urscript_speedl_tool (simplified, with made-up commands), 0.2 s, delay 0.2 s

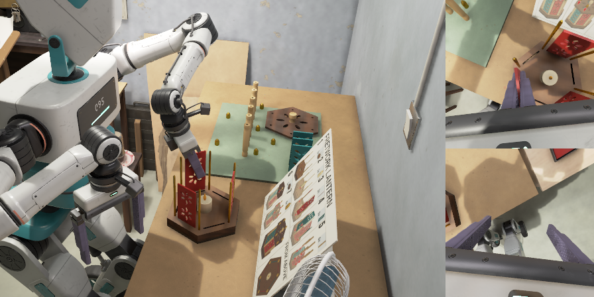R -211 801 795, 0 100 0, -71 0 -70, 128. L -33 846 1120, 32 94 13, 38 0 -93, 3. Base. Camera 948, 2 56 83, 100 -4 0

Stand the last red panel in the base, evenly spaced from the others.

right: speedl(in_tool([0.000, 0.000, 0.000, 0.00, 0.00, 0.00]), a=5)
right: rq_move(0)
left: speedl(in_tool([0.001, -0.002, 0.002, -0.02, -0.02, 0.00]), a=5)
left: rq_move(255)
set_base([0.000, 0.000, 0.00])
